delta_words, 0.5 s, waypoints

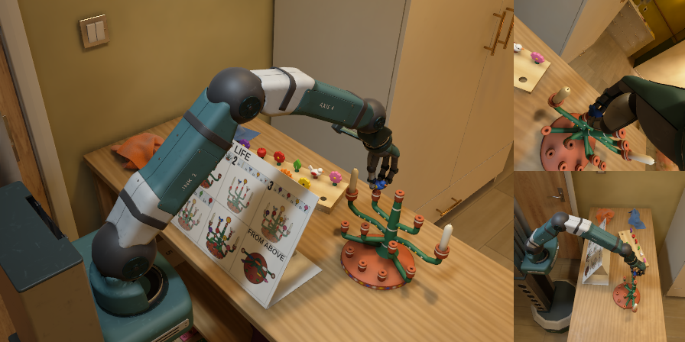R 309 812 1042, -7 99 -14, 77 15 62, 15, tips 15 29 124, 21 59 125, 4 60 126. Base. Camera 1015, 1 60 80, 100 -1 0

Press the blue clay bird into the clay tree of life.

R up 4 tipaway 0 close 15t501513496i500493498m500496498 B500500500
